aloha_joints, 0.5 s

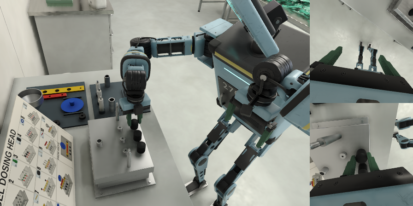R joints 106 37 -76 99 82 -98 160, 523 -179 924, 1 1 -100, -98 18 -1, 33. L joints 142 45 -81 122 120 -102 82, 361 176 1122, -1 0 -100, 0 -100 0, 110. Torso joints 406. Base. Camera 882 387 1612, -48 -59 -65, -82 57 8
[2.479, 0.783, -1.420, 2.126, 2.100, -1.784, 1.428, 1.00, 1.844, 0.650, -1.326, 1.721, 1.435, -1.703, 2.791, 0.30, 0.406, 0.000, 0.000, 0.000]

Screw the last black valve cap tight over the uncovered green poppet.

[2.475, 0.782, -1.423, 2.128, 2.097, -1.781, 1.427, 1.00, 1.851, 0.651, -1.350, 1.711, 1.450, -1.688, 1.954, 0.39, 0.407, 0.000, 0.000, 0.000]
